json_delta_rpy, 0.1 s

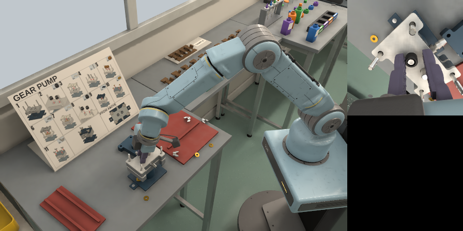R 665 54 111, 25 5 -97, 22 -98 0, 23. Base. Camera 641 688 884, -9 -73 -68, -99 12 0

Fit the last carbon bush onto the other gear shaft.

{"arm": {"position": {"x": -1.0, "y": 0.1, "z": 4.1}}}
